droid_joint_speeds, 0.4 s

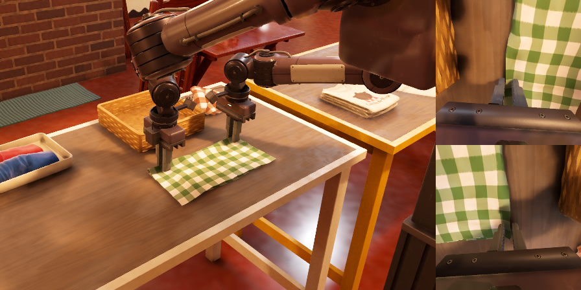R joints 18 -7 -25 64 -3 -82 -63, 510 -21 15, 3 0 -100, 100 2 3, 14. L joints 55 34 -84 66 -63 -21 26, 506 221 14, 3 0 -100, -100 -2 -3, 13. Torso joints 860. Base. Camera -335 810 666, 64 -59 -50, -66 -75 4

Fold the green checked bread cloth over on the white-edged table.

[-0.05, 0.02, -0.01, 0.20, -0.01, -0.14, 0.01, 0.88, 0.04, 0.08, 0.04, 0.16, -0.11, -0.03, 0.10, 0.88, 0.001, 0.000, 0.000, 0.000]
